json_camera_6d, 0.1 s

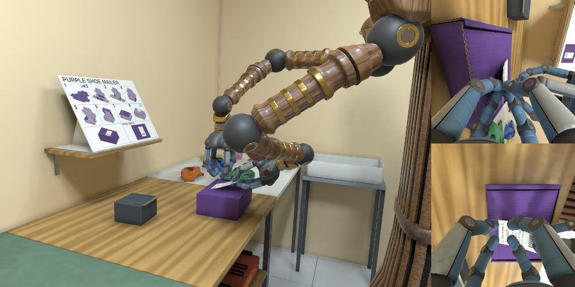R 16 123 1349, -4 99 16, 43 16 -89, 30, tips 0 -25 179, 25 0 179, 0 25 179, -25 0 179. L 88 150 1296, -85 39 35, -52 -55 -66, 4, tips 0 12 178, 12 0 178, 0 -11 178, -11 1 178. Base. Camera 471, 3 -99 -16
{"right": {"position": [0.016, 0.123, 1.349], "rotation": [0.901, -0.031, 0.434, 0.433, 0.159, -0.887], "gripper": 0.030, "thumb": [0.000, -0.025, 0.179], "index": [0.025, 0.000, 0.179], "middle": [0.000, 0.025, 0.179], "ring": [-0.025, 0.000, 0.179]}, "left": {"position": [0.088, 0.150, 1.296], "rotation": [0.063, 0.741, -0.669, -0.521, -0.547, -0.655], "gripper": 0.004, "thumb": [0.000, 0.012, 0.178], "index": [0.012, 0.000, 0.178], "middle": [0.000, -0.011, 0.178], "ring": [-0.011, 0.001, 0.178]}, "base": [0.000, 0.000, 0.000]}

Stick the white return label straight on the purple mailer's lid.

{"right": {"position": [0.012, 0.141, 1.333], "rotation": [0.901, -0.042, 0.432, 0.433, 0.159, -0.887], "gripper": 0.030, "thumb": [0.000, -0.025, 0.179], "index": [0.025, 0.000, 0.179], "middle": [0.000, 0.024, 0.179], "ring": [-0.025, 0.000, 0.179]}, "left": {"position": [0.086, 0.154, 1.297], "rotation": [0.063, 0.740, -0.669, -0.522, -0.547, -0.654], "gripper": 0.000, "thumb": [0.000, 0.008, 0.175], "index": [0.006, 0.000, 0.175], "middle": [0.000, -0.007, 0.176], "ring": [-0.001, 0.000, 0.173]}, "base": [0.000, 0.000, 0.000]}
